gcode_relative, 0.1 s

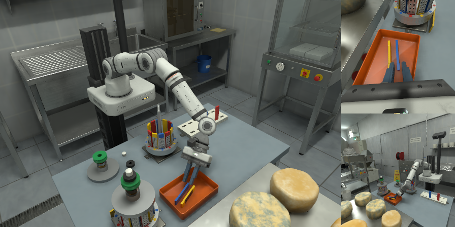R 802 -124 44, 19 -64 -74, -95 -30 1, 18. Base. Camera 1273 -574 777, -66 52 -54, 64 77 -4

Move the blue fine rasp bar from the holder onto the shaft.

G91 G1 X0.3 Y0.0 Z13.5
